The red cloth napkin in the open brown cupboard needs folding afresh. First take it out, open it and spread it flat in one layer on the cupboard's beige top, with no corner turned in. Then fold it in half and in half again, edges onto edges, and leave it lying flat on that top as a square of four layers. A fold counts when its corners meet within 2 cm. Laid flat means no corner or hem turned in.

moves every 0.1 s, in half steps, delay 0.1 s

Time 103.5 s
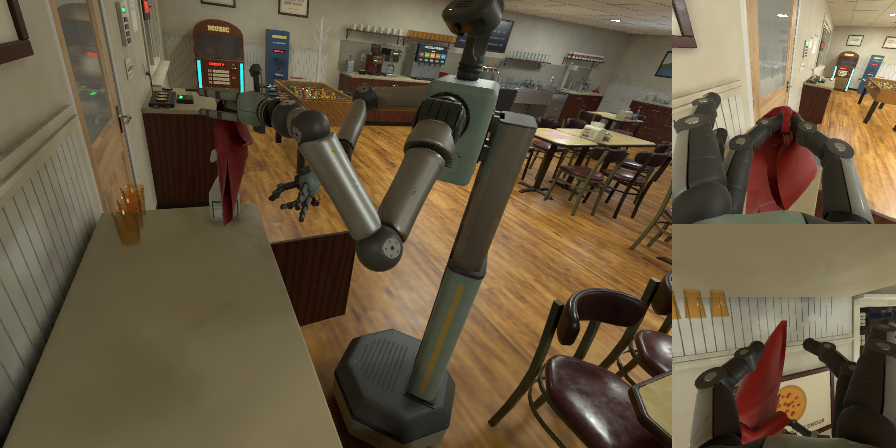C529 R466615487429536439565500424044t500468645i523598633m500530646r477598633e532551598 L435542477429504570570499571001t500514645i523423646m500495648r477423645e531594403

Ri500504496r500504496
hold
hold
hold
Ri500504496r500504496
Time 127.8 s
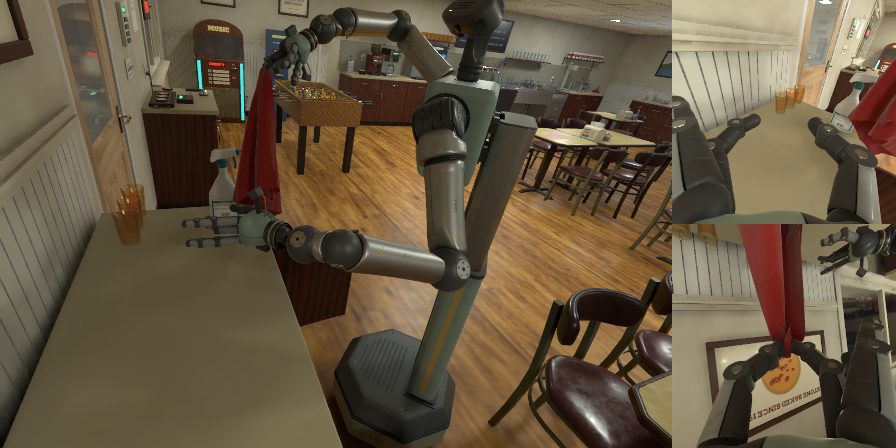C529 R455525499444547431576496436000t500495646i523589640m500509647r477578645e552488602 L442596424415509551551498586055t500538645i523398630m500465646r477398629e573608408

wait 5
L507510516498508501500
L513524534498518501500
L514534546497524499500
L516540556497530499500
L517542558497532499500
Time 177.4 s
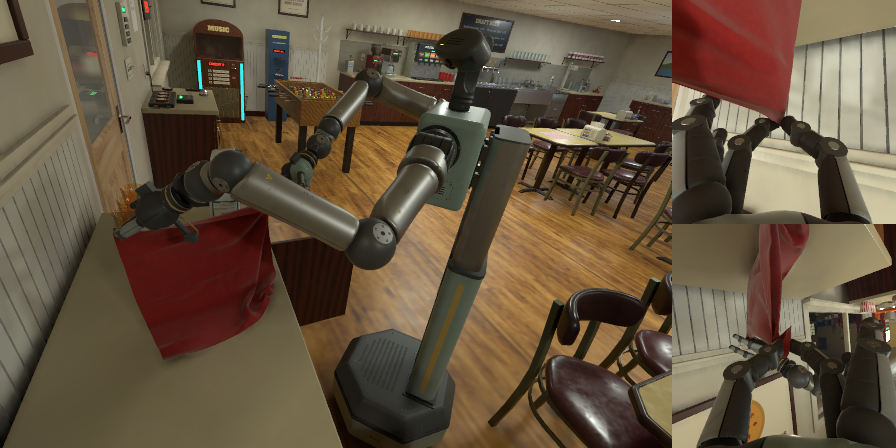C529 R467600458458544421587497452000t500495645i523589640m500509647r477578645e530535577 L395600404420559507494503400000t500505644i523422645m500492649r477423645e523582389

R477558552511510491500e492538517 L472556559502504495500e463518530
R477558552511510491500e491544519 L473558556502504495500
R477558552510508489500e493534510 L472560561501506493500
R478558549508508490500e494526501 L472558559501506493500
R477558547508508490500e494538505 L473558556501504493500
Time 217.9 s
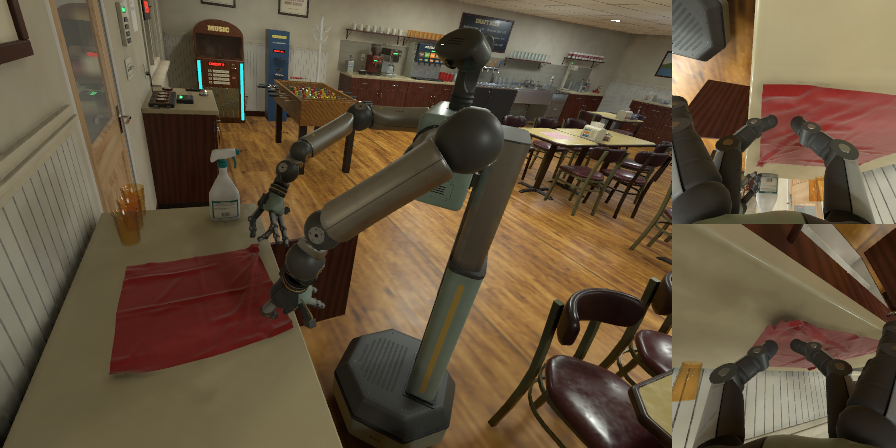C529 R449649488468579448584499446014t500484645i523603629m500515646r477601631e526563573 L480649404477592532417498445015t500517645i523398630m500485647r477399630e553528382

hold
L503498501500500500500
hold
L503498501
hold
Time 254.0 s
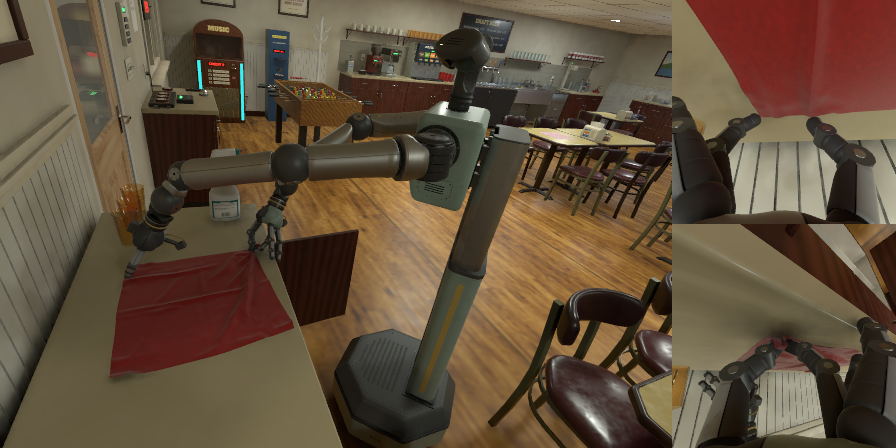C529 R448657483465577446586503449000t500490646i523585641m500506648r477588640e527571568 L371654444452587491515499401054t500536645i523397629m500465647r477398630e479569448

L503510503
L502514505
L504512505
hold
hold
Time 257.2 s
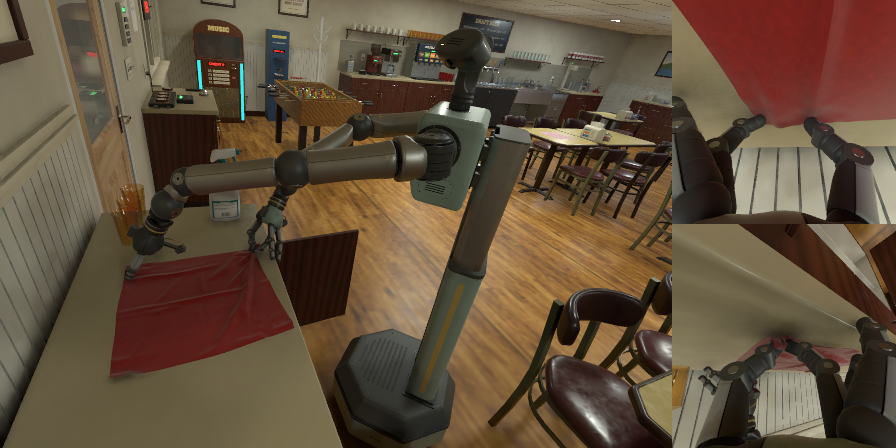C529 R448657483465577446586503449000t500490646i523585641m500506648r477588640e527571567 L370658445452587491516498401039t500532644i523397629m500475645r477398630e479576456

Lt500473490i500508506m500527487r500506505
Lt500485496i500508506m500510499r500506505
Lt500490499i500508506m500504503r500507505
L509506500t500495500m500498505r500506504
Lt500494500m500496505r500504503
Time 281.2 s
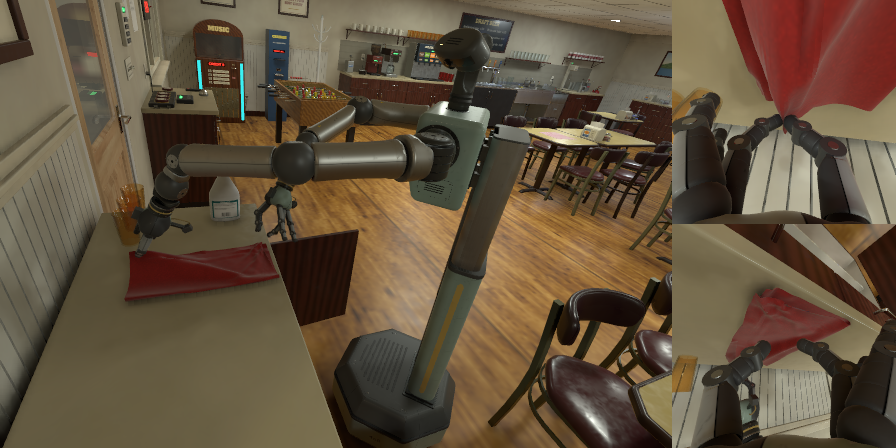C529 R456642486469581450585500447029t500475645i523603629m500523646r477595636e527558576 L376643447452588499525513404000t500508646i523422645m500492649r477422645e482563434

L504502500533506509500
L503502501535506509500
L503502503535506509500
L505502502533506509500
L505502502533506509500
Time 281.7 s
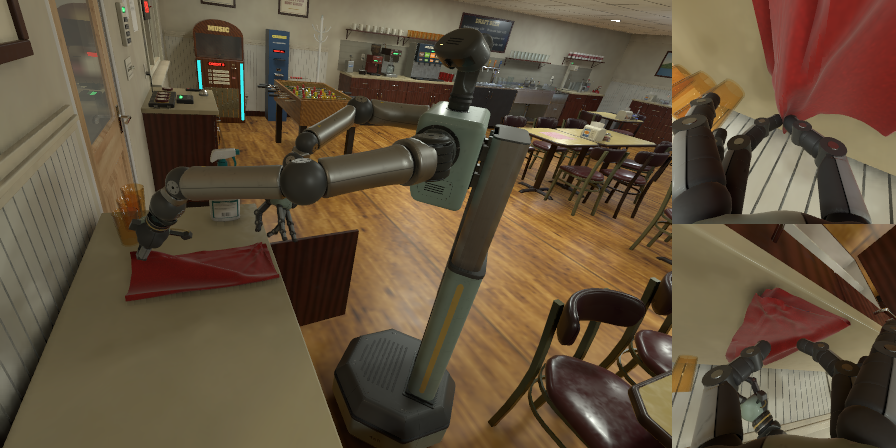C529 R455642486469581450585500447029t500475645i523603629m500523646r477595636e527558576 L376644448446579528518543412000t500508646i523422645m500492649r477422645e489567420

L504502500532504508500
L504502500530504508500
L505500502523504507500
L505500502515504504500
L503496501508502503500
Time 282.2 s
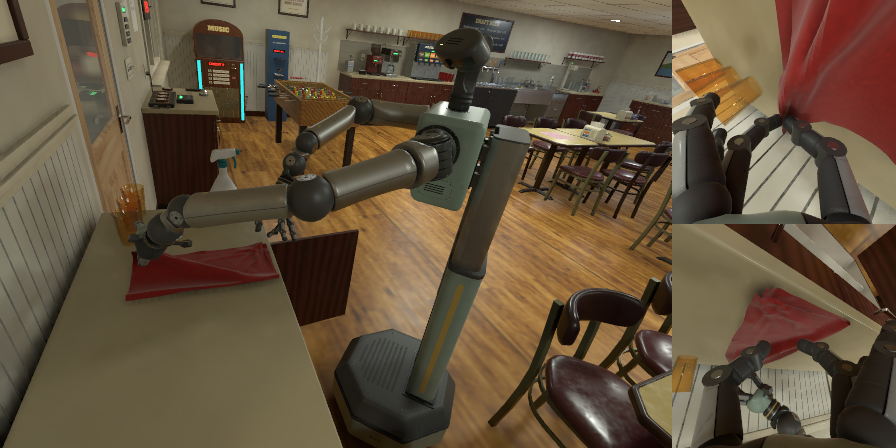C529 R456642486469581450585500447029t500475645i523603629m500523646r477595636e527558576 L376645449442566548511565425000t500508646i523422645m500492649r477422645e493574414

hold
L505496502
hold
hold
hold
hold
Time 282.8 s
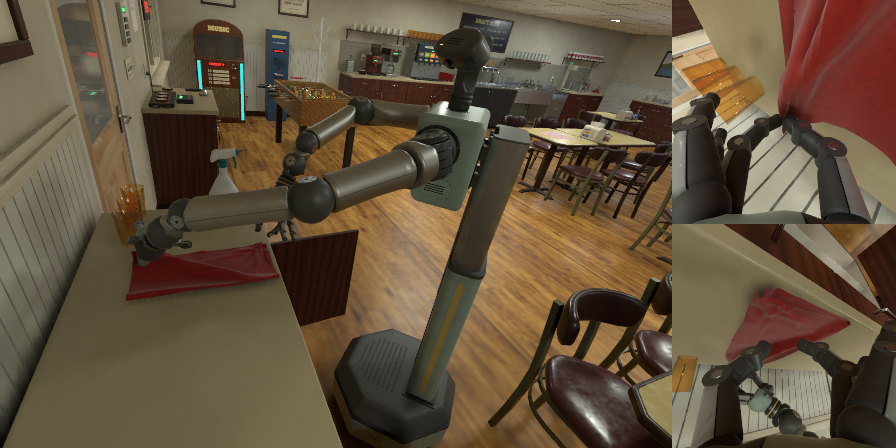C529 R456642486469581450585500447029t500475645i523603629m500523646r477595636e527558576 L376645448442564550510567426000t500508646i523422645m500492649r477422645e493575414

hold
L502496504
hold
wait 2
L505500502
L507510506
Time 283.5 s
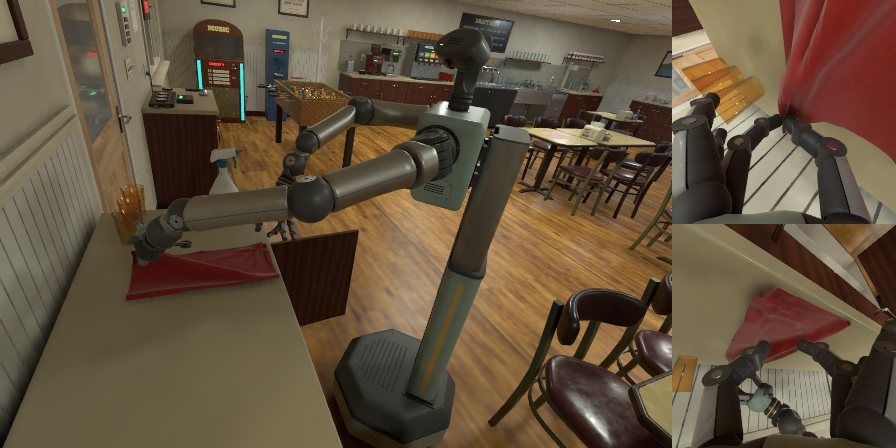C529 R456642486469581450585500447029t500475645i523603629m500523646r477595636e527558576 L376645449442564550510567426000t500508646i523422645m500492649r477422645e493575415

L509520509
L509524505
L512520497
L512512488
L514508483
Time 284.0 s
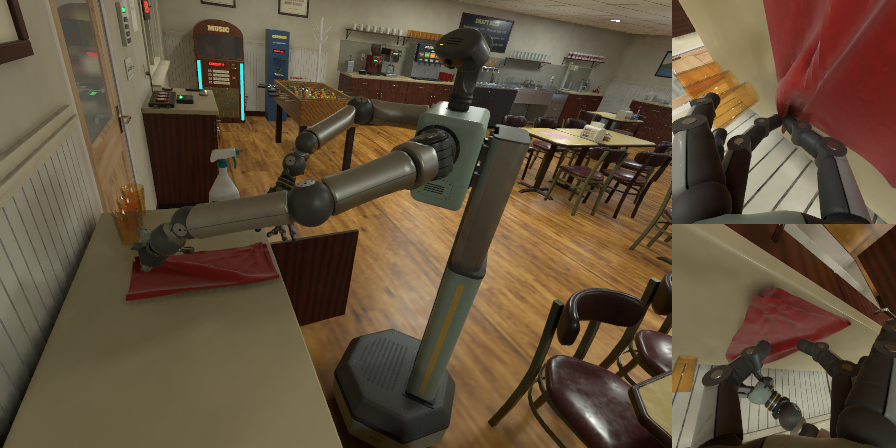C529 R455642486469581450585500447029t500475645i523603629m500523646r477595636e527558576 L377651449442564550510567426000t500508646i523422645m500492649r477422645e493577415

L513506481497498499500
L513506481493498499500
L512506484492498497500
L511506484492500497500
L511506484492500497500
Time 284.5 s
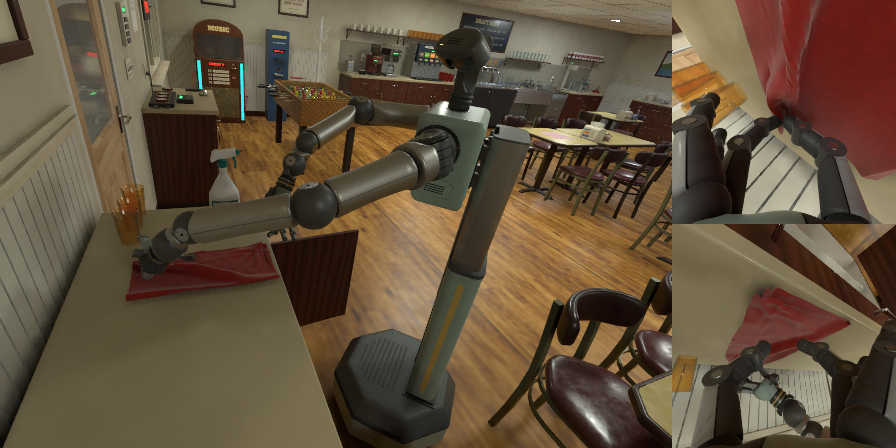C529 R456642486469581450585500447029t500475645i523603629m500523646r477595636e527558576 L380654444443567547512563423000t500508646i523422645m500492649r477422645e495577412

L511506484492498497500
hold
L505498498
hold
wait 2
L500494509493500499500e488490516
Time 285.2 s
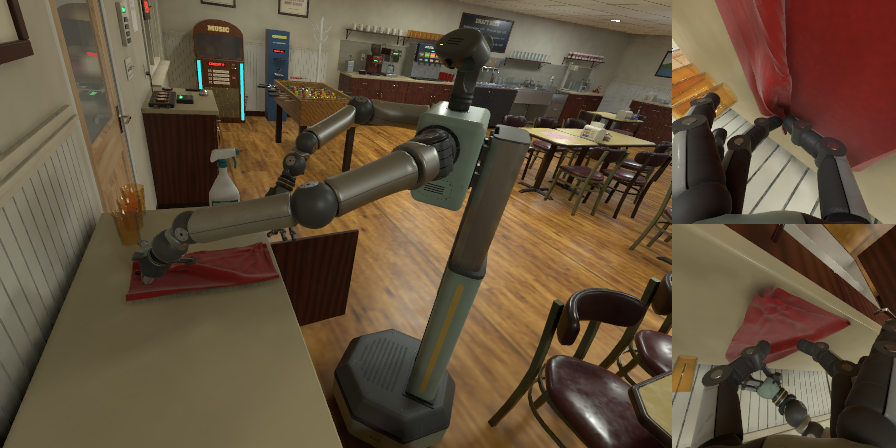C529 R456642486469581450585500447029t500475645i523603629m500523646r477595636e527558576 L381655441444570543514560421000t500508646i523422645m500492649r477422645e495576412

L496490515488498497500
L493488519485498496500
L495490518485498496500
L496492515485498496500
L497492512484496494500
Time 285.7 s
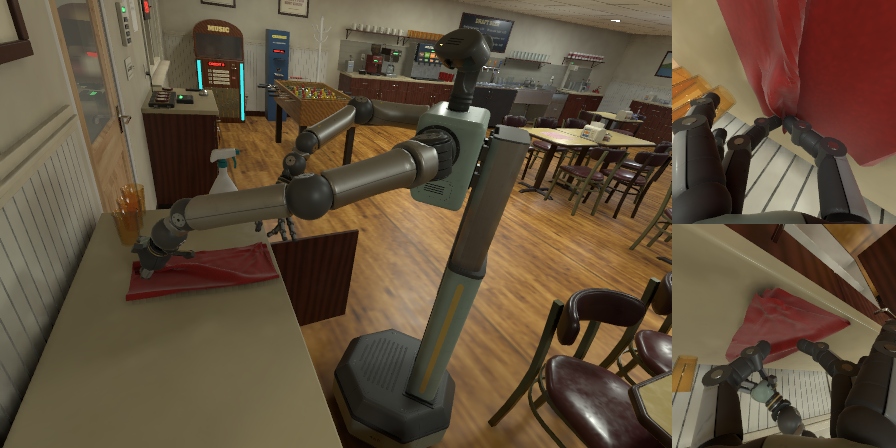C529 R456642486469581450585500447029t500475645i523603629m500523646r477595636e527558576 L379654444445576535516551416000t500508646i523422645m500492649r477422645e492573416

L498494510484496494500
L499496512482496495500
L499498512482494495500
L498498510482494495500
L499500507482496495500
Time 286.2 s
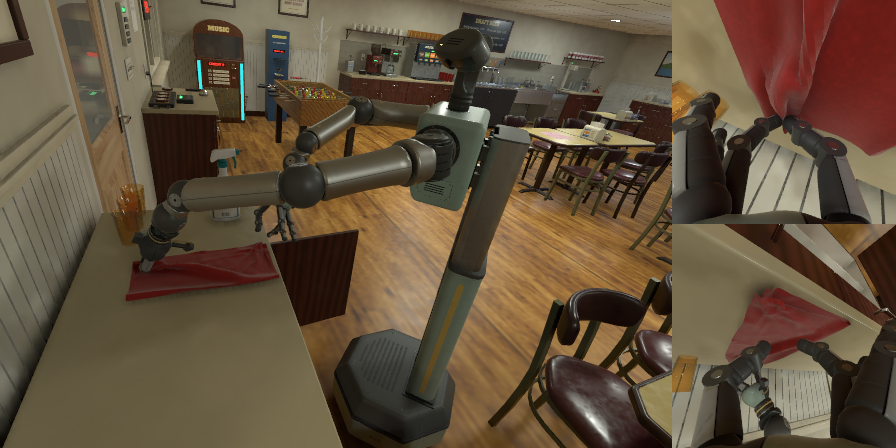C529 R456642486469581450585500447029t500475645i523603629m500523646r477595636e527558576 L377654446448583521522537410000t500508646i523422645m500492649r477422645e487570423

L500500509482496495500
L500500509482494495500
L500500509482494495500
L501502508482496495500
L501500506485496496500
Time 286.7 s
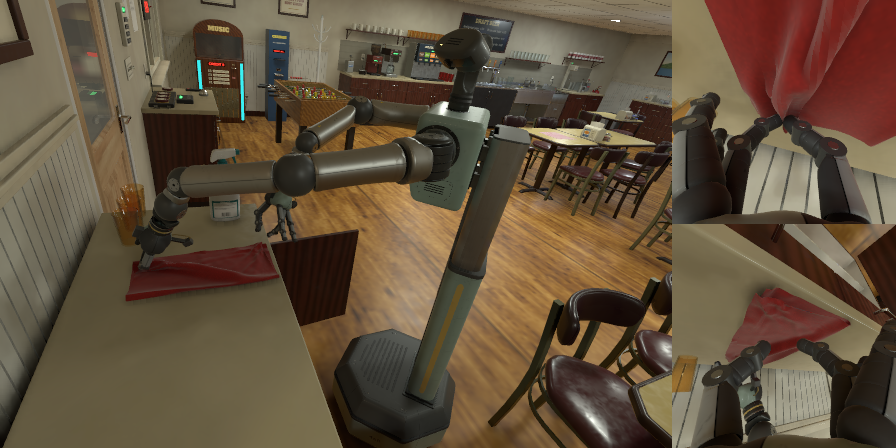C529 R456642486469581450585500447029t500475645i523603629m500523646r477595636e527558576 L375655448452588505528521406000t500508646i523422645m500492649r477422645e482569435

hold
L505496502m500546465
hold
hold
hold
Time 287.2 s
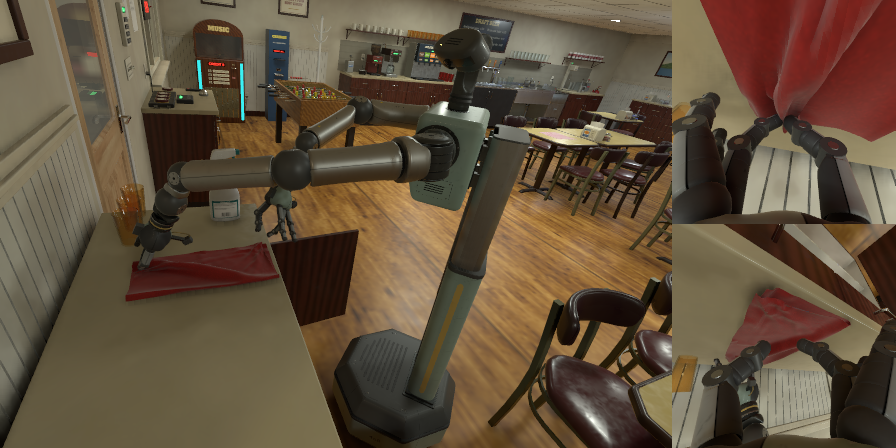C529 R456642486469581450585500447029t500475645i523603629m500523646r477595636e527558576 L375655448454589499530514406000t500508646i523422645m500492649r477422645e481569441

hold
hold
hold
L509496500
hold
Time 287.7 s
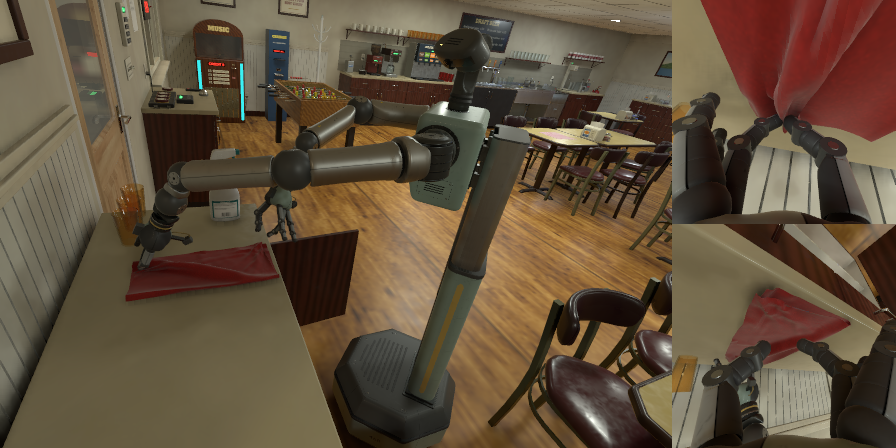C529 R455642486469581450585500447029t500475645i523603629m500523646r477595636e527558576 L375655448454589499530514406000t500508646i523422645m500492649r477422645e481569441

hold
hold
hold
L515496485
L522496470
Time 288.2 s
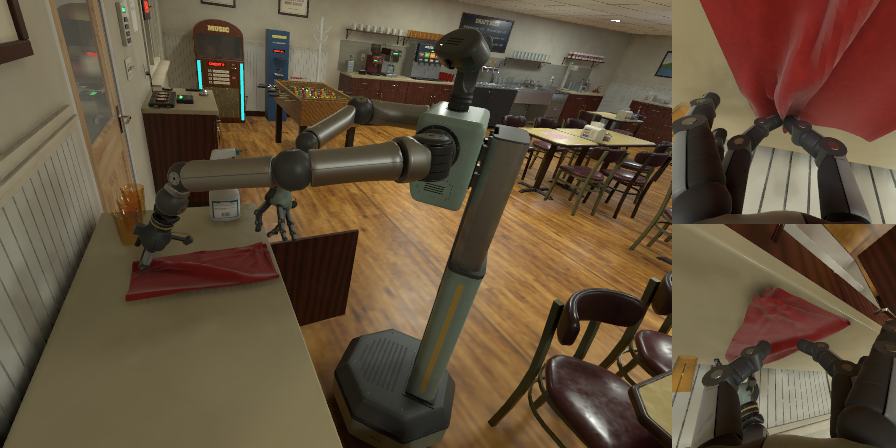C529 R456642486469581450585500447029t500475645i523603629m500523646r477595636e527558576 L375655448454589499530514406000t500508646i523422645m500492649r477422645e481569440

L522498466
L517504475
L516510477
L514510483
L510504489
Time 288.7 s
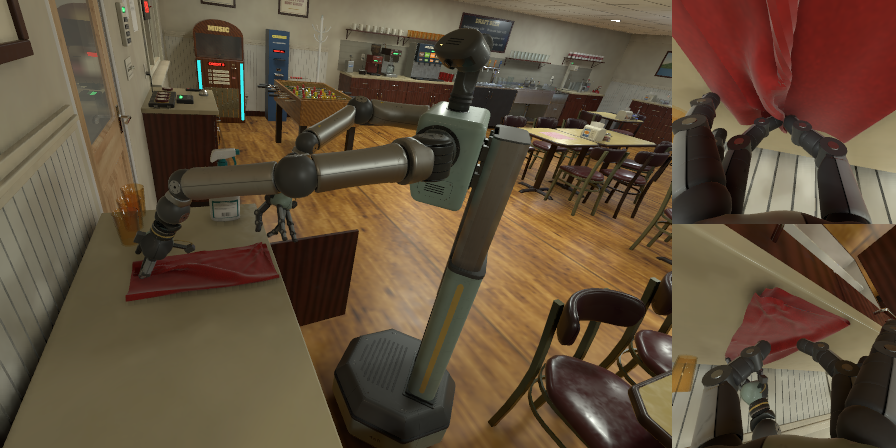C529 R456642486469581450585500447029t500475645i523603629m500523646r477595636e527558576 L379657440454589499530514406000t500508646i523422645m500492649r477422645e484569431

hold
L505502498
hold
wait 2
L505498498505502502500
L505494498512504503500
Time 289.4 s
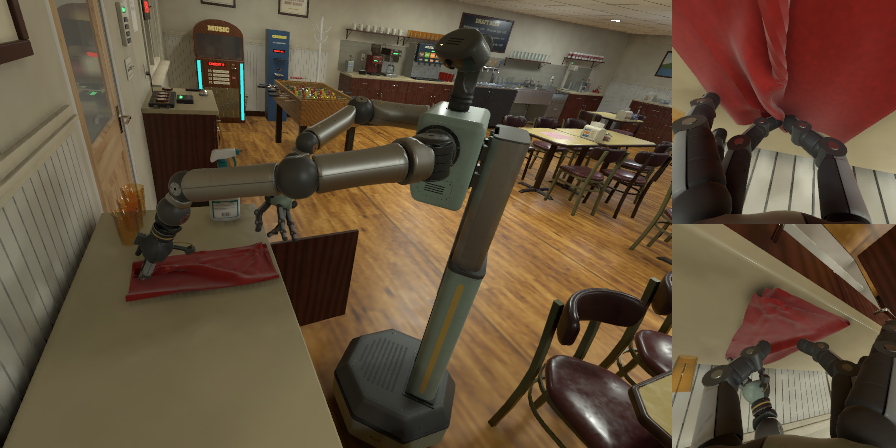C529 R456642486469581450585500447029t500475645i523603629m500523646r477595636e527558576 L380657440454589499530514406000t500508646i523422645m500492649r477422645e484569429

L505490498515504504500
L504486500518504505500
L504486500518504505500t500473484i500501501m500540472r500502501
L504486500518504505500t500479489i500504502m500532481r500504501
L504486500518506505500t500483492i500503501m500527486r500503501
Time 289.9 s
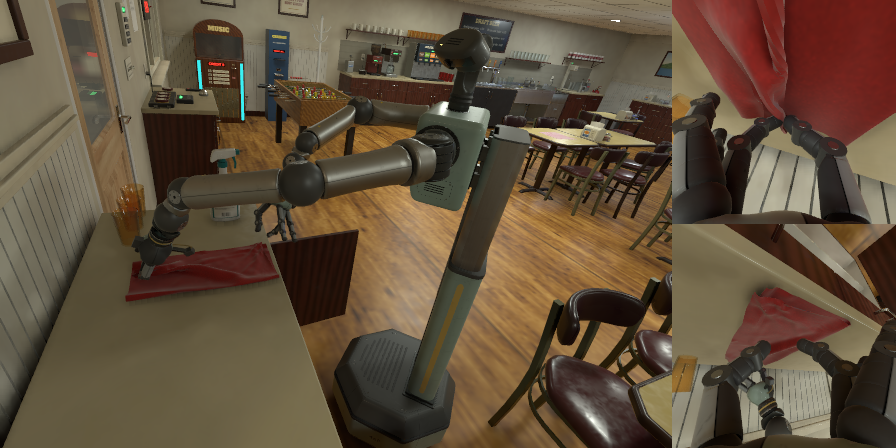C529 R456642486469581450585500447029t500475645i523603629m500523646r477595636e527558576 L380655439450586512526528408000t500508646i523422645m500492649r477422645e488569422

L505486498516506506500i500501500r500501500
L505486498516504506500r500498499
L504488500518504505500t500482491i500498499m500527485
L502488505518504505500
L503488507517504508500r500499500
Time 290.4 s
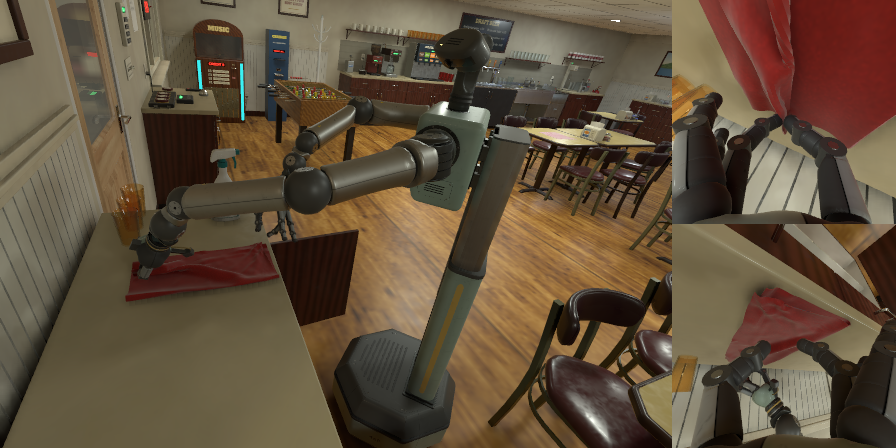C529 R456642486469581450585500447029t500475645i523603629m500523646r477595636e527558576 L380652439447580528520543412000t500508646i523424646m500492649r477424646e492571416

L502490510517504508500i500499500r500499500
L502490510519502507500
L501490513518502505500
L501492513514502507500
L496494521509502505500
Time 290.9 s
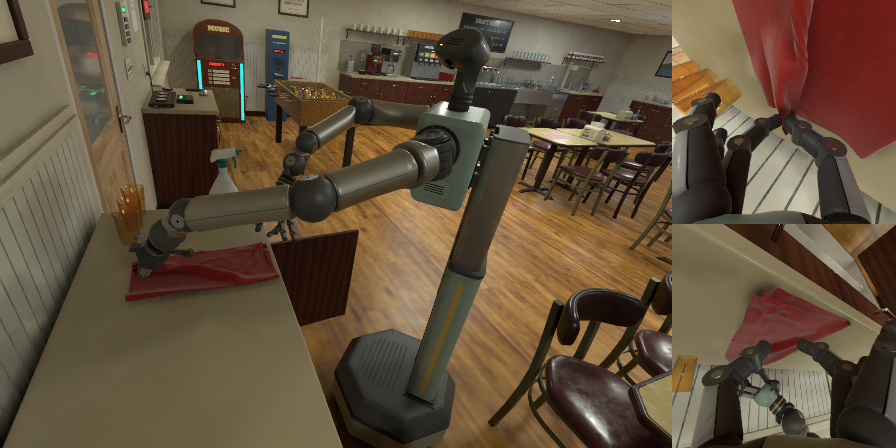C529 R456642486469581450585500447029t500475645i523603629m500523646r477595636e527558576 L379650442444572542515558420000t500508646i523423645m500492649r477423645e494573412

L493496529
L489496534
L490498531
L495498518
hold
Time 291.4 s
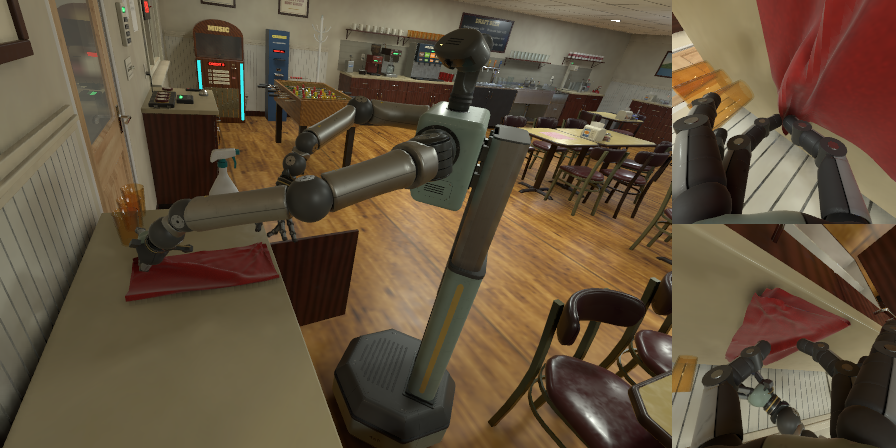C529 R455642486469581450585500447029t500475645i523603629m500523646r477595636e527558576 L376650448443569545513561422000t500508646i523423645m500492649r477423645e492575416

hold
hold
L505498502
hold
hold
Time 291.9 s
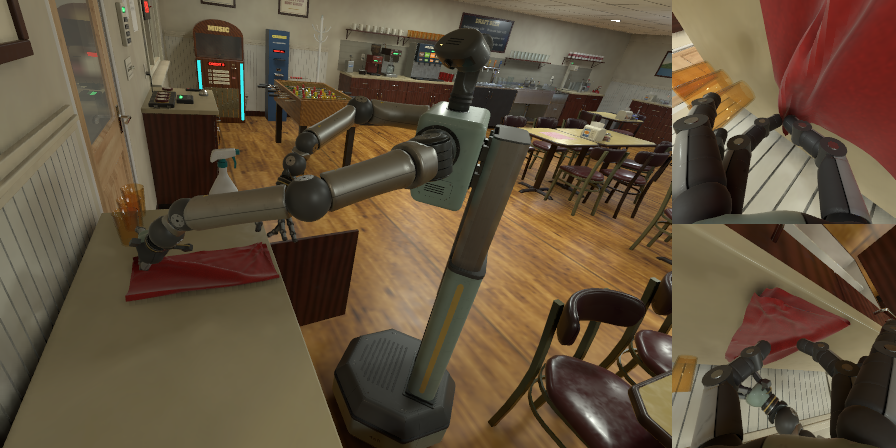C529 R456642486469581450585500447029t500475645i523603629m500523646r477595636e527558576 L376650449443569545513561422000t500508646i523423645m500492649r477423645e492575417

hold
L503496501
hold
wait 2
L502482510
L502470519
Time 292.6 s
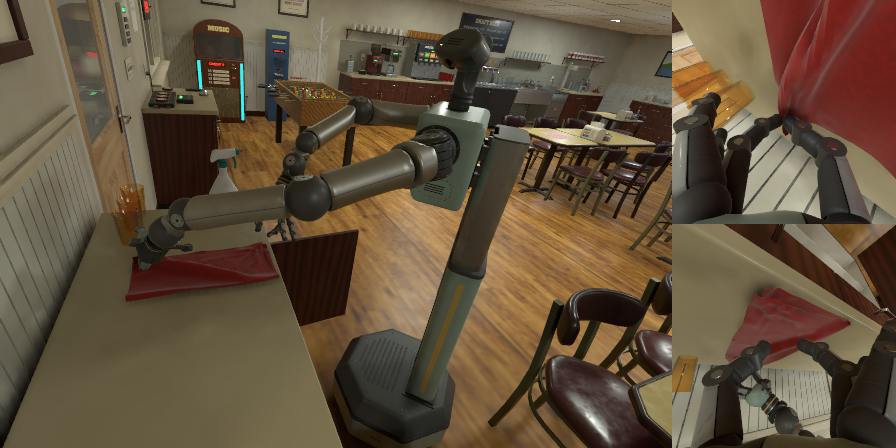C529 R456642486469581450585500447029t500475645i523603629m500523646r477595636e527558576 L376650449443569545513561422000t500508646i523423645m500492649r477423645e492575417

L499476527
L494490531
L493502529
L495508522
L500514511
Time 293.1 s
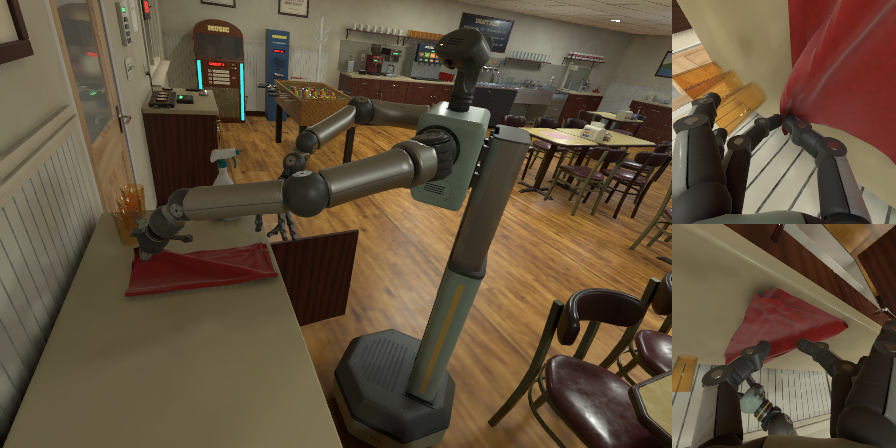C529 R456642486469581450585500447029t500475645i523603629m500523646r477595636e527558576 L374646456443569545513561422000t500508646i523423646m500492649r477423645e490574419

L505516502
L508512490
L511508484
L512508482497500499500
L511506484495498498500
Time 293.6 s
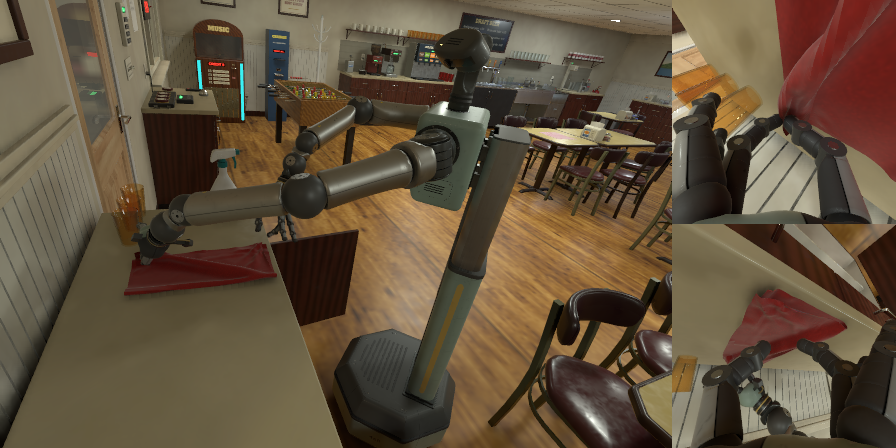C529 R456642486469581450585500447029t500475645i523603629m500523646r477595636e527558576 L374651455443569545513561422000t500508646i523423646m500492649r477423645e490576420

L508504488493498499500
L508502490490498498500
L507502492489498496500
L507502492489498496500
L506502495490498498500
